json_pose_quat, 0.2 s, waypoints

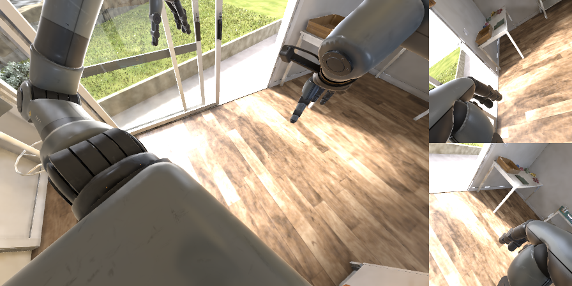R 503 60 372, 0 0 -100, 100 0 0, 96, tips 17 -13 122, 29 106 123, 6 107 125, -18 107 121. L 406 482 474, 0 0 -100, -100 0 0, 96, tips 17 13 122, 29 -106 123, 6 -107 125, -18 -107 121. Base. Head 41 56. Camera 105 47 651, 42 36 -83, 66 -75 0
{"right": {"position": [0.503, 0.060, 0.372], "rotation": [0.000, -0.707, -0.707, 0.001], "gripper": 0.096, "thumb": [0.017, -0.013, 0.122], "index": [0.029, 0.106, 0.123], "middle": [0.006, 0.107, 0.125], "ring": [-0.018, 0.107, 0.121]}, "left": {"position": [0.406, 0.482, 0.474], "rotation": [0.000, 0.707, -0.707, 0.000], "gripper": 0.096, "thumb": [0.017, 0.013, 0.122], "index": [0.029, -0.106, 0.123], "middle": [0.006, -0.107, 0.125], "ring": [-0.018, -0.107, 0.121]}, "base": [0.000, 0.000, 0.000], "head": [0.715, 0.983]}

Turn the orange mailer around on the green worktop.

{"right": {"position": [0.502, 0.060, 0.372]}, "left": {"position": [0.405, 0.481, 0.474]}, "base": [0.054, 0.000, -0.001]}
